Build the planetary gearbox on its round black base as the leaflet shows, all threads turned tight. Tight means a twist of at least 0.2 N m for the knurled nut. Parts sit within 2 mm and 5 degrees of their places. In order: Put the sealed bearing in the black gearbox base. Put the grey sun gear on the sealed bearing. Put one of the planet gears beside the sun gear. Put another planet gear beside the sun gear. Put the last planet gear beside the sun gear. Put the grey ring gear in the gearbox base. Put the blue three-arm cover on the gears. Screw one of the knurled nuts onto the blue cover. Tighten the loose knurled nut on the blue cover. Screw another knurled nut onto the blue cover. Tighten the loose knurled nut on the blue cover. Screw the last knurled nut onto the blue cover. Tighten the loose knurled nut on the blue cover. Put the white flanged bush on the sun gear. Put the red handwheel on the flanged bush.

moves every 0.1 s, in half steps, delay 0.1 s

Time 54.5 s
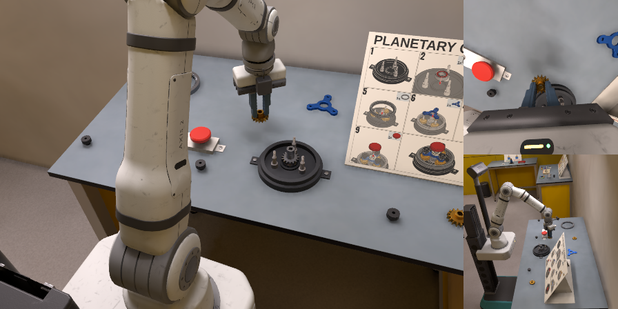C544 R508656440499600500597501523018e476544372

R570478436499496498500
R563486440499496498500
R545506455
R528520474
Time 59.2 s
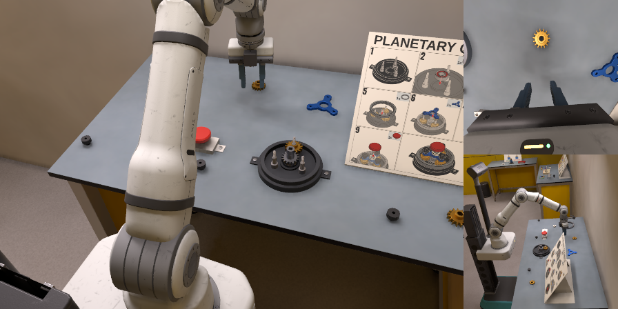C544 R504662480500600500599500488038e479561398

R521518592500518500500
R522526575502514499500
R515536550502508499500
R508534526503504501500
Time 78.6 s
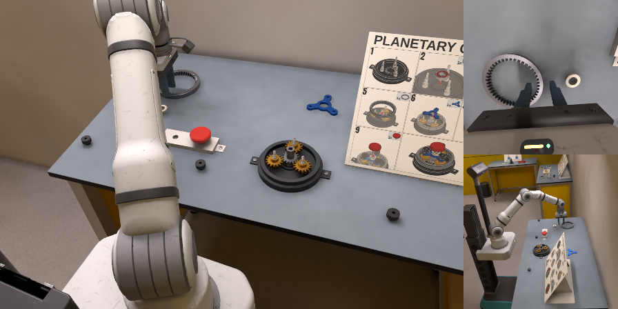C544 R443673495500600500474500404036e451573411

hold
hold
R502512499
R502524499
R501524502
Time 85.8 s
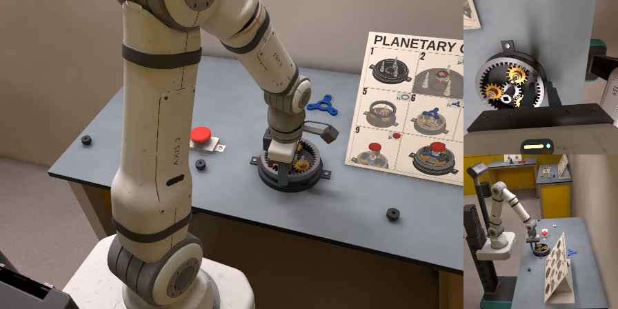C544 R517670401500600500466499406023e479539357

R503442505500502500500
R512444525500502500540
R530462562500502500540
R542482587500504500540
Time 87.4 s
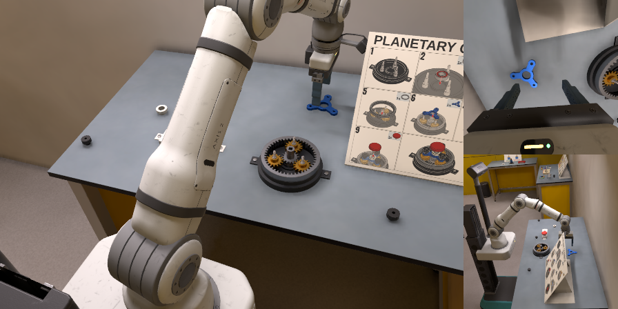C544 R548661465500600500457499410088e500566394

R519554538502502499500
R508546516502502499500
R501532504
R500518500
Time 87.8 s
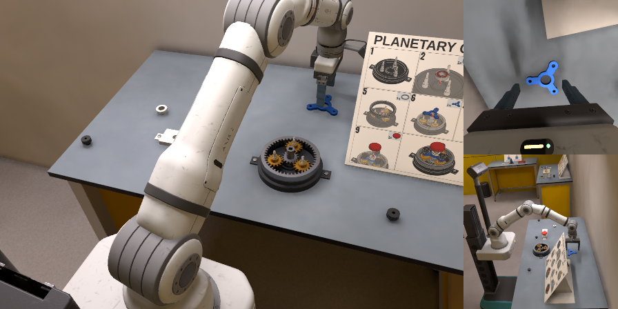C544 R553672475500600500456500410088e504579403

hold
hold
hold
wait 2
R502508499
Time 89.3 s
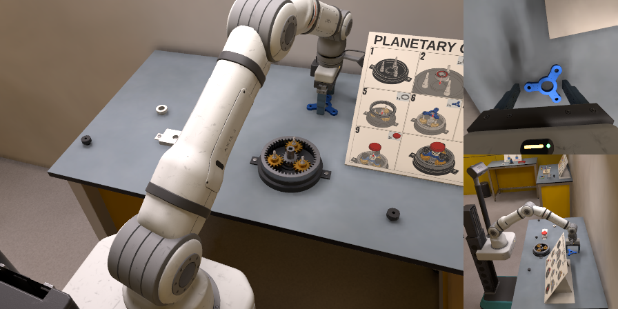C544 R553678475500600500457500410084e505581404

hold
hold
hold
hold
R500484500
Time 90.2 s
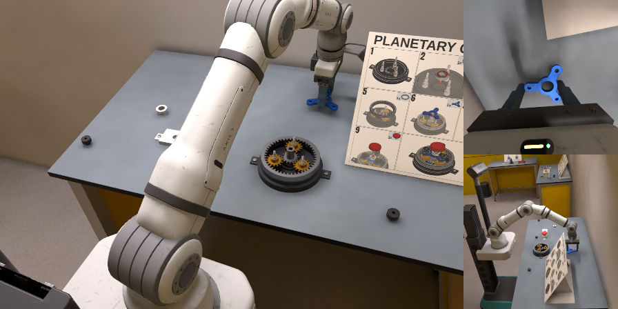C544 R552671473500600500457500410067e504577402

R460452426
R455462415498496501500
R452472412498494501500
R451478410
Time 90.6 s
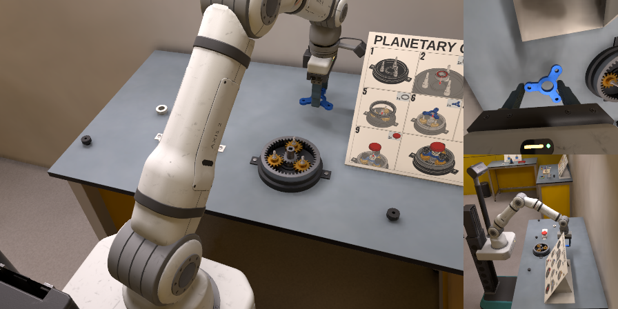C544 R544661458500600500460501409067e497561389

R451480410498496501500
R453480409498496501500
R452482412498494501500
R452486412
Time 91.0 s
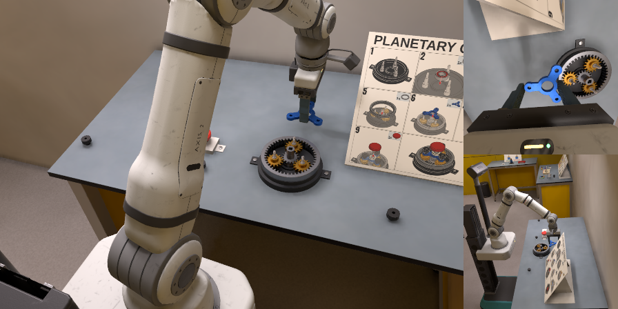C544 R534656439500600500463500407067e488548374

R454492418500496500500
R465508437
R478522457498498501500
R491526480
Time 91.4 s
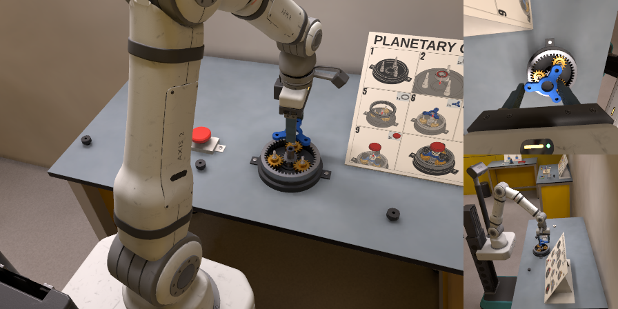C544 R524655422500600501466501406067e480541361

R497520495
R499510498
R500504500
hold
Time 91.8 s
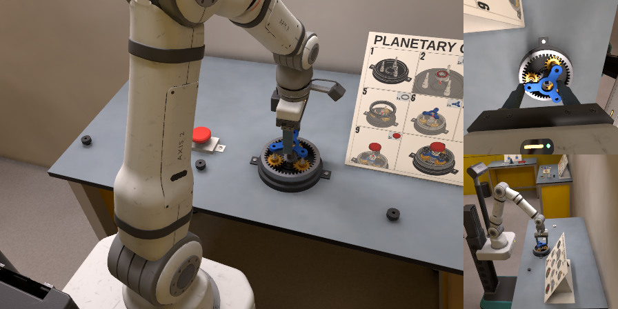C544 R522660419500600500466500406067e480541362

hold
hold
R502502499
R502504499
R500510500
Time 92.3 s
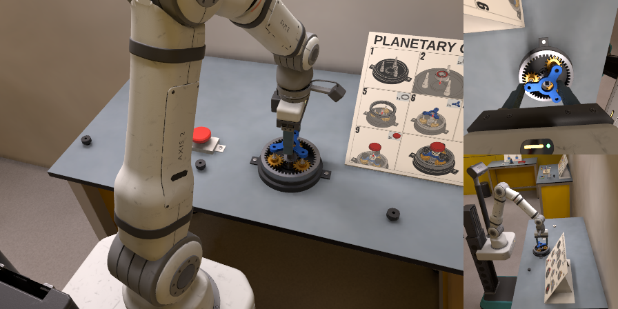C544 R523660419500600500466500406067e480541362

R500512500
R500514500
R499514498
R500514500
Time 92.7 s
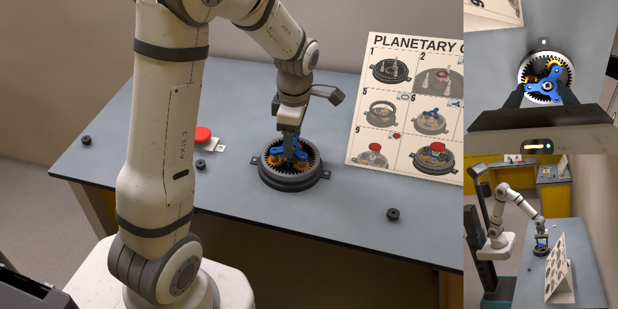C544 R523663419500600500466500406067e481542363

R500514500
R500512500
R500508500
hold
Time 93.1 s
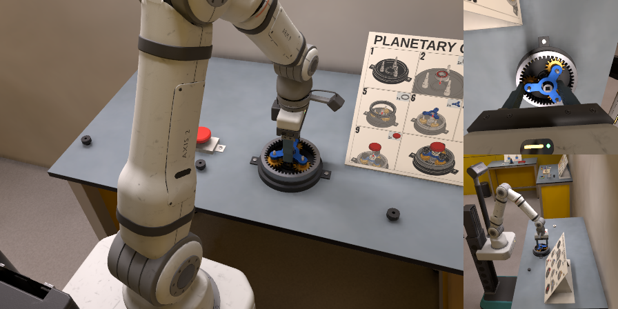C544 R523666419500600500466500406067e483543365

R500502500
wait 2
R500502500500498500510
R500502500500498500507
R500502500500500500500
hold
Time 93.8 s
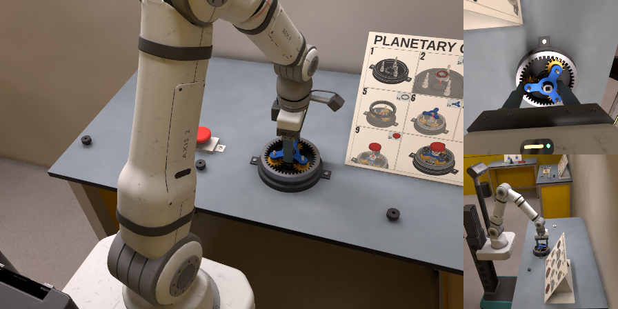C544 R523666419500600500467500406069e483543365

hold
hold
R500492500
R500478500
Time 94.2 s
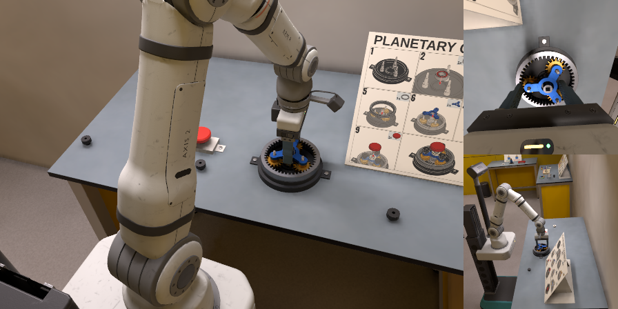C544 R523666419500600500467500406074e483543365

R497462499500494500471
R492450498500486500500
R477450501500476500500
R455462501500470500500
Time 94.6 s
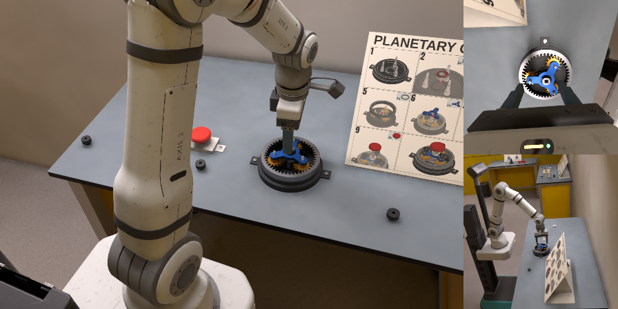C544 R521657419500600500474500404067e479541361

R440480500500466500500
R433494502500466500500
R433506501500466500500
R433512501500466500500
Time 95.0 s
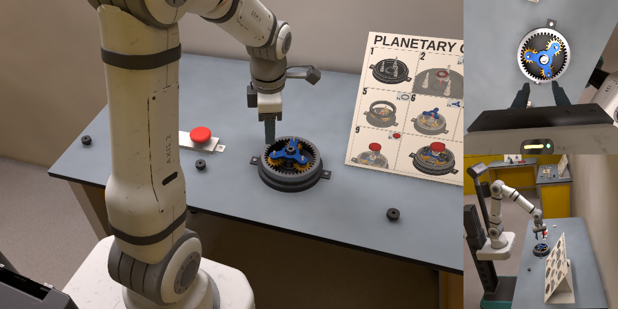C544 R508654419500600500499500400045e472538356

R433514502500466500500
R432516500498466501500
R433516502499466503500
R433516502501466502500
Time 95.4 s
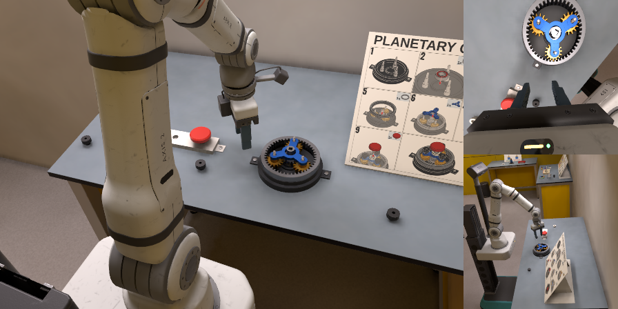C544 R493657420501600499525499403045e468537354

R435518500501466502500
R435520500500466500500
R436524502500466500500
R438526501501466502500
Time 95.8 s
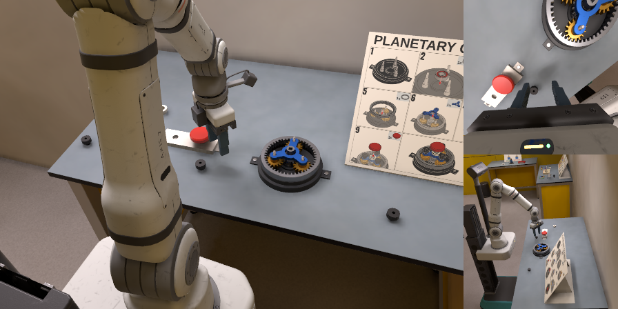C544 R479662420501600500549500413045e465537355

R447530500499470503500
R464536500498482501500
R479534502500492500500
R493526500
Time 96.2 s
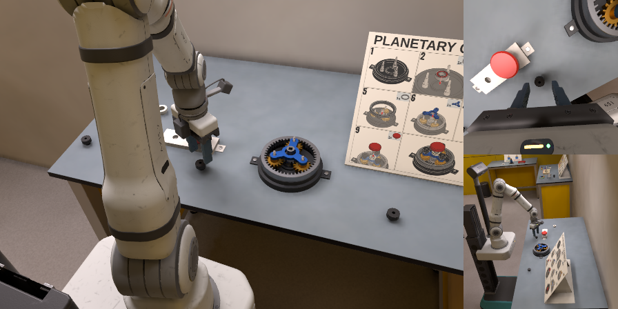C544 R469669420500600499564499423045e462539360

R499514498
hold
hold
R500500500
hold
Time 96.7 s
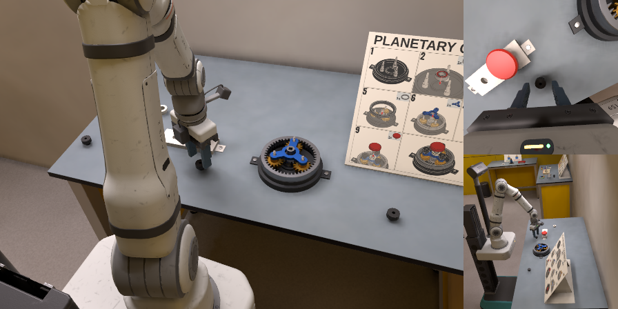C544 R469671420500600500565500424045e462539363

hold
hold
R500510500
R500522500
R498522501
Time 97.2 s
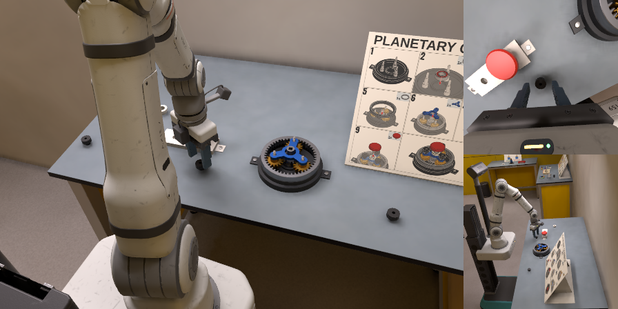C544 R469672420500600500565500424045e462540364

R500516500
R500508500
hold
hold
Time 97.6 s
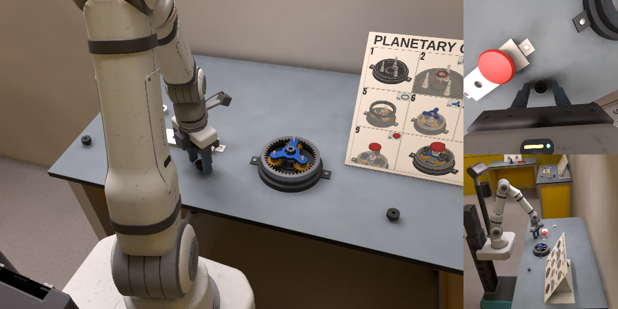C544 R468676421500600500565500424045e463541368

R499500498500500500467
hold
hold
hold
hold
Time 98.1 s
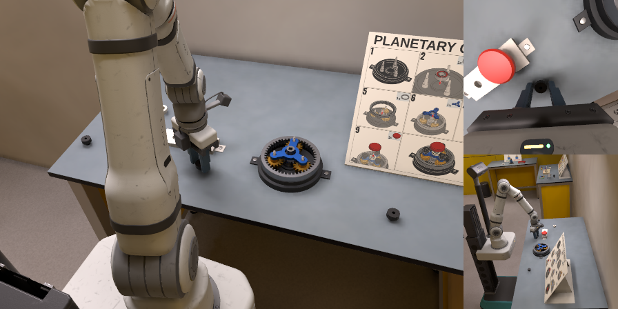C544 R468676420500600500565500424029e463541368

hold
hold
hold
R503484501500496500500
R507468500500490500500
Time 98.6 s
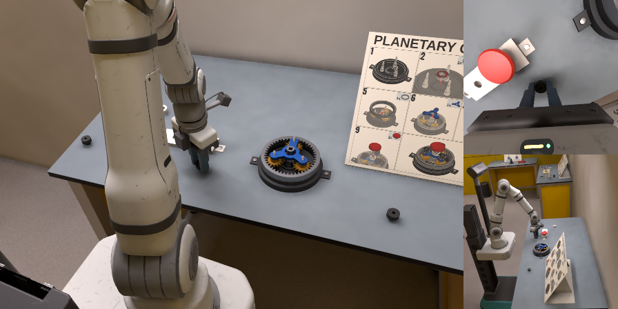C544 R468676420500600500565500424023e463541368

R524458496500480500500
R542458494500470500500
R553462493500466500500
R558466492500466500500
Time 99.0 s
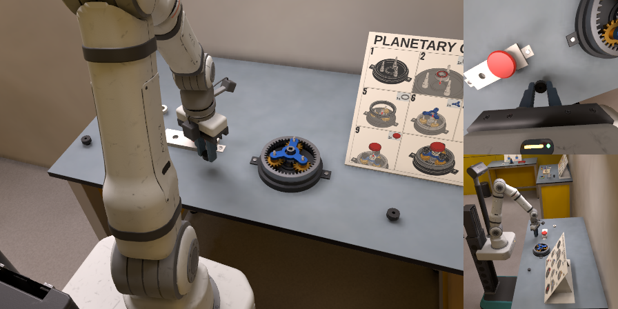C544 R475667420500600500577500437023e464539360

R559468491499464498500
R560470493499464498500
R561474490499464498500
R562474492500464500500
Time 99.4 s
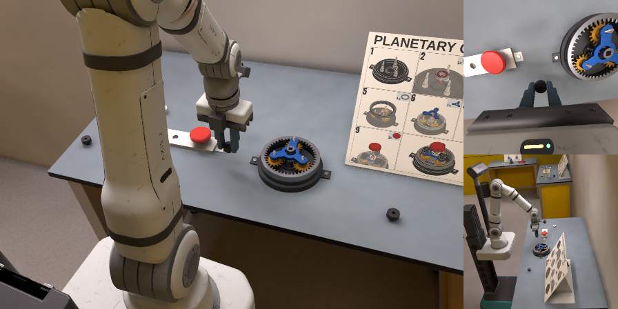C544 R488660418499600500592500460023e466537355

R562474492500464500500
R564476491501466497500
R564480491501466497500
R562486492499466498500
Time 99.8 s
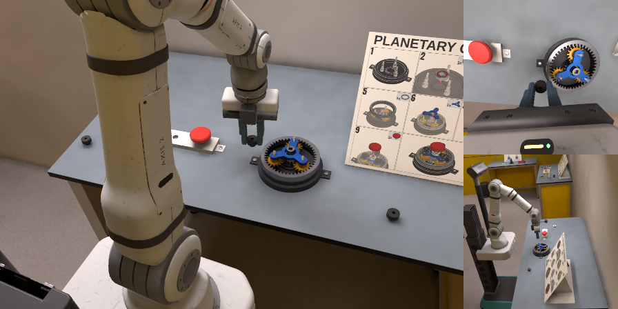C544 R502655416500600500599500486023e468537352

R553500493499474498500
R540516495500484500500
R519520497500492500500
R506518498500490500500
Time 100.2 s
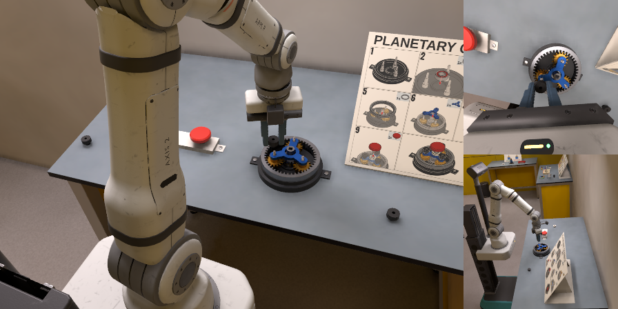C544 R512656414499600500600501503023e472538354

R500510500499458498500
R500504500500422500500
R498500501500406500500
R500500500502404499500
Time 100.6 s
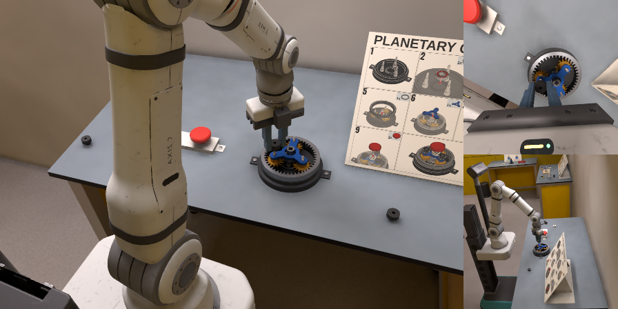C544 R512658414499600500591501542023e474538355

R500500500502402499500
R500500500500402500500
R500500500500402500500
R500500500500402500500
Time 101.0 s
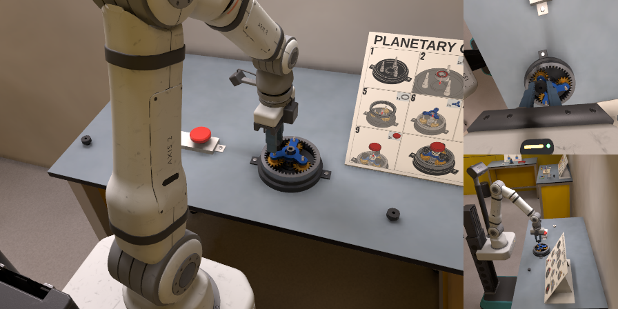C544 R512658414500600500538500592023e474538355

R499498498500402500500
R500498500500402500500
R500500500500402500500
R500500500500408500500
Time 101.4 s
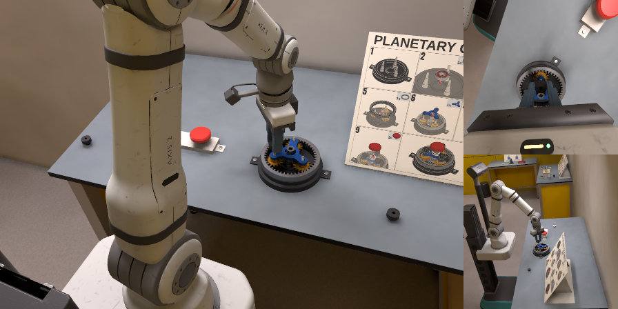C544 R512658414500600500466500594023e474538355

R500500500500438500500
R500500500500470500500
hold
hold
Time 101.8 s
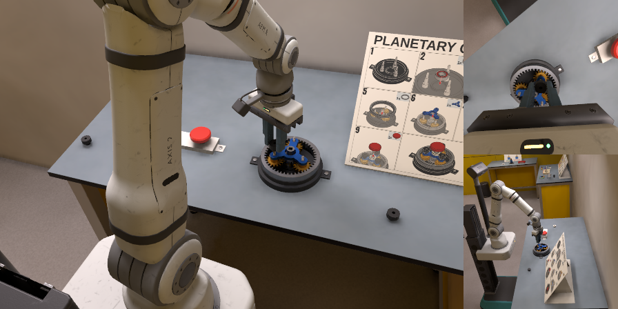C544 R512658414500600500432500573023e474538355

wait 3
R500502500
R500506500
R500510500500498500500
R500512500
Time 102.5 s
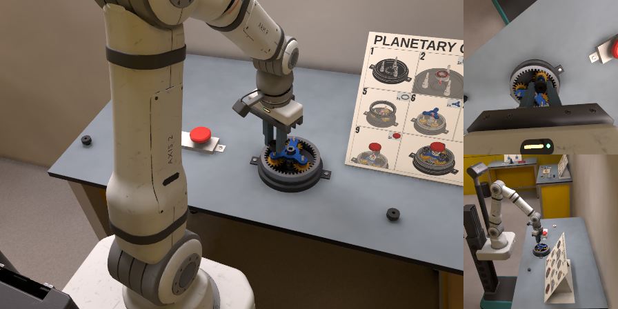C544 R512659414500600500432500573023e474538356

R500512500
R499512498502508499500
R499506498500546500500
R499502498500588500500
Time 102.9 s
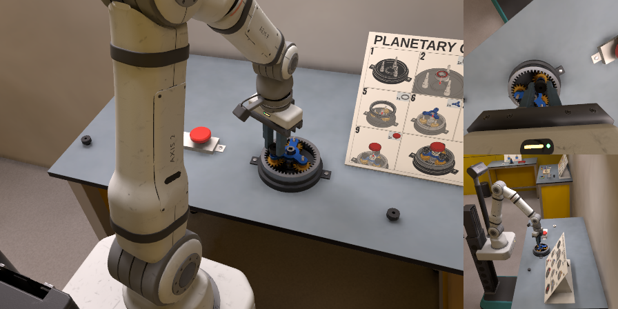C544 R512661414500600500433500574023e475539357

R499502498500606500500
R499502498500608500500
R499502498500610500500
R499502498501610502500
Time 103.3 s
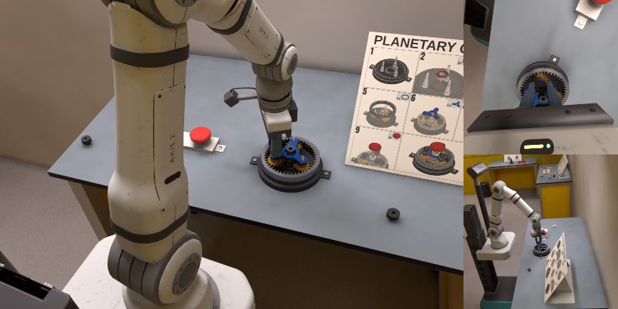C544 R512661414500600500499500600023e475539357

R499502498501610502500
R499502498500610500500
R499502498500610500500
R500502500501610502500
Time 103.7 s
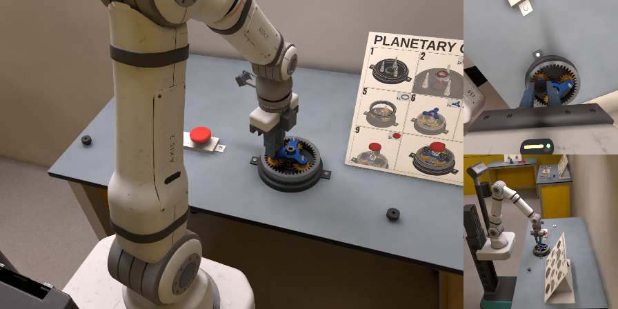C544 R512661414500600500573500568023e475539357

R500502500501610502500
R500502500500610500500
R500502500500610500500
R500502500500610500500
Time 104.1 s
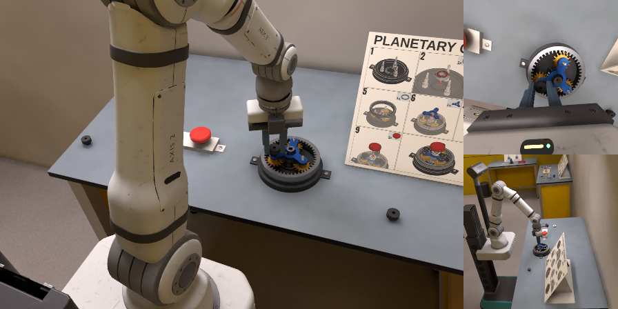C544 R512662414500600500600500492023e475539357

R500502500500610500500
R500502500501610502500
R500504500501610502500
R500504500500610500500
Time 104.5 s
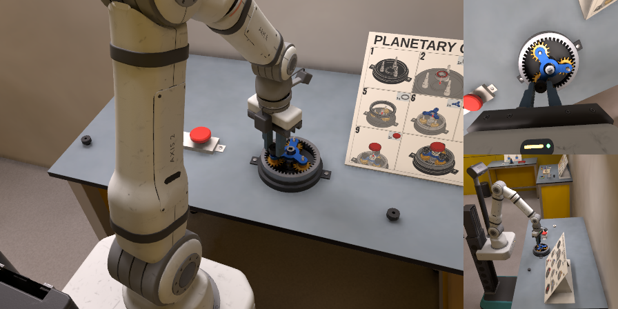C544 R512662414500600500561500421023e475539357

R502504499500610500500
R502504499500610500500
R502504499500610500500
R502504499500610500500
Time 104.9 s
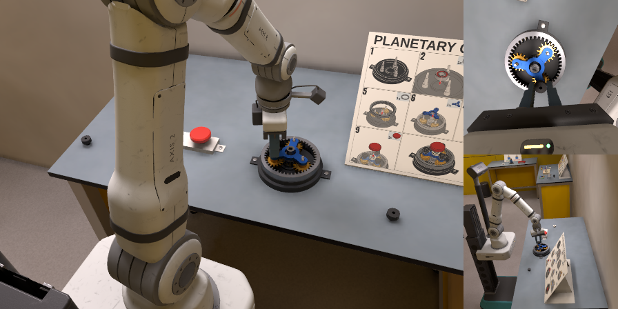C544 R512662414500600500483500401023e475539358

R502504499500610500500
R501504497500610500500
R501504497500610500500
R501504497500610500500
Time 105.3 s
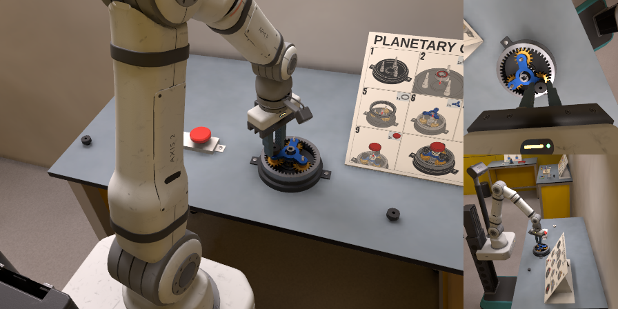C544 R512662414500600500416500445023e475539358

R501504497500610500500
R501504497500604500500
R501504497500566500500
hold
